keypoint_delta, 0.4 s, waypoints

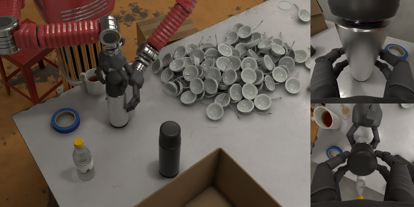R -157 1150 1046, 0 100 0, 93 0 -36, 56, tips 19 -36 146, 18 36 146, -18 36 146, -18 -36 146. L -155 1289 1053, -48 37 -79, -86 -1 52, 65, tips 18 40 146, 18 -42 146, -18 -41 146, -18 39 146. Camera 1402, -1 78 63, 100 1 0

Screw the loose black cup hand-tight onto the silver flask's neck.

R500509500554500532446499469t499534488i505452479m505453480r505547481 L495505504524502481504500505t500465489i501550482m501549481r501451481
